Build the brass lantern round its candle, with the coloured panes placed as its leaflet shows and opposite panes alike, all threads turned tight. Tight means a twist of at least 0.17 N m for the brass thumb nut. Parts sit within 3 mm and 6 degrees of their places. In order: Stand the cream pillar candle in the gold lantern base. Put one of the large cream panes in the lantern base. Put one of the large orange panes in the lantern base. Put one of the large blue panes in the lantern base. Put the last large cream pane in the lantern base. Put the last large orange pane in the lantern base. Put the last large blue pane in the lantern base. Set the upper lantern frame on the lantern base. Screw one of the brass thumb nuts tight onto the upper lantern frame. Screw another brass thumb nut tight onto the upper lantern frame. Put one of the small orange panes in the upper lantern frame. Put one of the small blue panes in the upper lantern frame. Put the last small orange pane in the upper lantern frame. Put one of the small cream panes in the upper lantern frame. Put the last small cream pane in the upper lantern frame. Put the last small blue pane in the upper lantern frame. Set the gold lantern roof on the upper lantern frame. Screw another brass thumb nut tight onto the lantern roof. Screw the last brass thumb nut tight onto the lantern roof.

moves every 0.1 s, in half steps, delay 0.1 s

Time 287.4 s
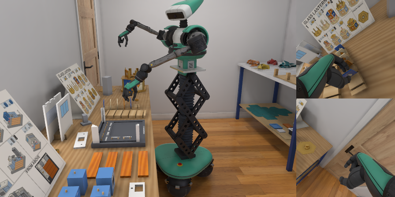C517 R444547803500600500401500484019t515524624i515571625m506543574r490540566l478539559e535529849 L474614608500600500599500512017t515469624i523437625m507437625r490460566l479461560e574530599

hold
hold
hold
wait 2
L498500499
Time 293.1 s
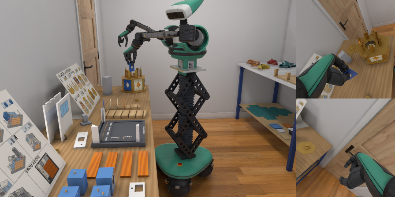C517 R444547803500600500401500484019t515524624i515571625m506543574r490540566l478539559e536528849 L472566671498600501575502434000t515461624i523447625m505448625r490462558l478459551e559515605

L476472619503548502500e408496556
L476474619503548500500e409500565
L481476623502546501500e412502574
L491482626503546502500e421504579
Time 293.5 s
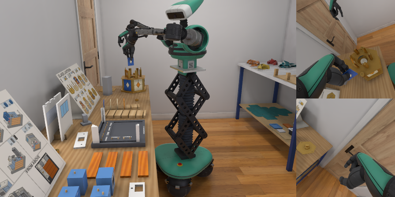C517 R444547803500600500401500484019t515524624i515571625m506543574r490540566l478539559e536528849 L468560698499600502547503412000t515461624i523447625m505448625r490462558l478459551e539514617

L499490624503546502500
L508498623502546501500
L513506620503544500500
L515532594503534500500e459522574
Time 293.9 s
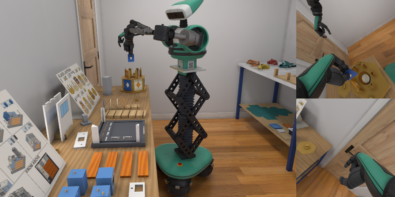C517 R444547803500600500401500484019t515524624i515571625m506543574r490540566l478539559e536528849 L468558725499600504514504401000t515461624i523447625m505448625r490462558l478459551e523516636

L513556562502524501500
L508558529502512501500
L504548508
L501524498
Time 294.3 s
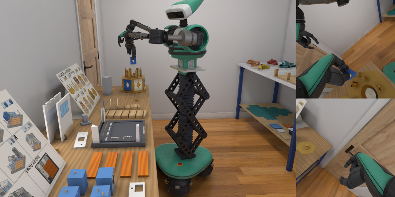C517 R444547803500600500401500484019t515524624i515571625m506543574r490540566l478539559e536528849 L471567741500600505494505400000t515461624i523447625m505448625r490462558l478459551e517522648

hold
hold
hold
hold
